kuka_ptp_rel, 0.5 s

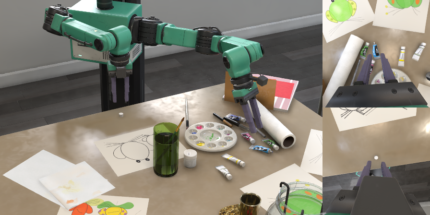R joints 112 -21 -102 46 -61 90 -145, 371 192 833, 0 -1 -100, 50 -87 1, 30. L joints 106 80 -86 45 -116 85 30, 418 674 841, 15 39 -91, 92 -39 -2, 26. Torso joints 547. Camera 1879 827 1736, -82 -27 -50, -31 95 1

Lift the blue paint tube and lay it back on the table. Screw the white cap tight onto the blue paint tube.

R: PTP_REL {A1 -1.64, A2 0.03, A3 -0.98, A4 1.22, A5 -0.88, A6 -1.87, A7 0.73}
L: PTP_REL {A1 -5.96, A2 -2.63, A3 -0.87, A4 -7.46, A5 2.94, A6 -7.48, A7 1.59}
